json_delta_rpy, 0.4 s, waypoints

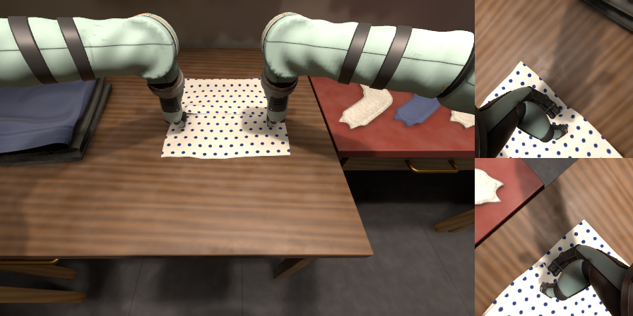R 698 -88 792, 81 0 -58, -58 0 -81, 23, tips 13 22 104, 18 57 105, 3 58 105. L 696 144 791, 81 1 -59, 59 0 81, 22, tips 13 -22 104, 18 -56 105, 3 -56 105. Base. Head 0 29. Camera 305 0 1112, 59 0 -81, 0 -100 0

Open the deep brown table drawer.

{"right": {"position": {"x": -21.8, "y": 0.1, "z": 10.9}, "rotation": {"roll": 0.0, "pitch": 0.6, "yaw": 0.0}, "grip": 0.33, "thumb": {"thumb_x": -0.1, "thumb_y": -2.6, "thumb_z": 0.0}, "index": {"index_x": 0.0, "index_y": 1.8, "index_z": 0.0}, "middle": {"middle_x": 0.0, "middle_y": 1.5, "middle_z": 0.0}}, "left": {"position": {"x": -21.8, "y": -0.8, "z": 10.4}, "rotation": {"roll": 0.0, "pitch": 0.2, "yaw": 0.0}, "grip": 0.33, "thumb": {"thumb_x": -0.1, "thumb_y": 2.5, "thumb_z": 0.0}, "index": {"index_x": -0.1, "index_y": -2.3, "index_z": -0.1}, "middle": {"middle_x": 0.0, "middle_y": -2.4, "middle_z": 0.1}}, "base": {"forward": 0.0, "left": -0.2, "turn_left": 0.0}}
